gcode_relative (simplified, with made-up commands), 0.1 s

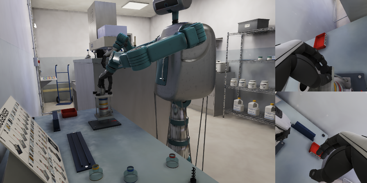R 417 -231 343, 0 0 -100, 100 8 0, 38, tips 14 20 124, 24 73 125, 7 73 125. L 456 -74 207, -1 1 -100, -75 66 1, 21, tips 17 -29 124, 24 -66 125, 5 -64 125. Base. Camera 490 1068 393, -20 -96 -18, -98 21 -3

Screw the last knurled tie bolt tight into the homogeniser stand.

T2 G91 G1 X0.2 Y0.5 Z1.0 A-0.2 B-0.3 C12.8 S21.1
T2 M100 (thumb) -2.4 2.2 0.1
T2 M100 (index) 0.2 -3.0 0.2
T2 M100 (middle) 1.0 2.9 0.1
